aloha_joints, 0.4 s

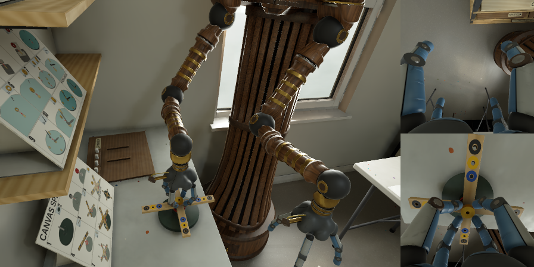R joints 30 36 -74 85 35 -95 -142, 656 -73 97, 0 0 -100, -99 -12 0, 39, tips 0 -29 179, 31 0 179, 0 30 179, -30 0 179. L joints -38 35 80 98 -35 -102 41, 603 407 138, 0 0 -100, 0 -100 0, 195, tips 0 110 179, 110 0 179, 0 -110 179, -110 0 179. Torso joints 555. Base. Camera 1212 302 869, -74 -40 -55, -51 85 7
[-0.662, 0.603, 1.400, 1.713, -0.608, -1.782, 0.721, 1.00, 0.000, 0.110, 0.179, 0.110, 0.000, 0.179, 0.000, -0.110, 0.179, -0.110, 0.000, 0.179, 0.530, 0.633, -1.300, 1.487, 0.604, -1.656, -2.486, 0.20, 0.000, -0.029, 0.179, 0.031, 0.000, 0.179, 0.000, 0.030, 0.179, -0.030, 0.000, 0.179, 0.555, 0.000, 0.000, 0.000]

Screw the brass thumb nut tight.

[-0.662, 0.603, 1.400, 1.713, -0.608, -1.782, 0.721, 1.00, 0.000, 0.110, 0.179, 0.110, 0.000, 0.179, 0.000, -0.110, 0.179, -0.110, 0.000, 0.179, 0.526, 0.628, -1.290, 1.484, 0.599, -1.659, -2.454, 0.12, 0.000, -0.022, 0.179, 0.023, 0.000, 0.179, 0.000, 0.022, 0.179, -0.022, 0.000, 0.179, 0.555, 0.000, 0.000, 0.000]
